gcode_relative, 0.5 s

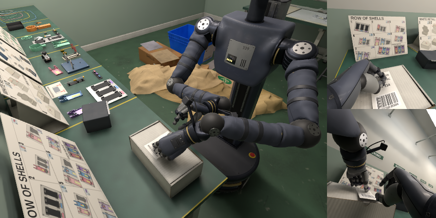R 563 34 132, 88 -15 -46, 39 -35 85, 11, tips 15 28 124, 15 65 126, 7 43 74, -10 40 66, -21 39 60. L 669 28 96, 1 -62 -78, -99 7 -8, 0, tips 16 -45 121, 22 -52 126, 7 -45 62, -10 -43 55, -22 -42 50. Base. Camera 962 373 670, -52 -54 -66, -71 70 -2

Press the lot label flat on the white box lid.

T1 G91 G1 X-39.5 Y-69.0 Z27.8 A0.0 B0.0 C0.0 S11.0
T2 G91 G1 X-22.6 Y3.1 Z0.6
T2 M100 (thumb) 0.5 -5.2 -1.8
T2 M100 (index) 1.0 5.4 -2.3
T2 M100 (middle) 0.0 1.2 3.5
T2 M100 (ring) 0.2 1.3 3.0
T2 M100 (little) 0.1 1.1 2.4
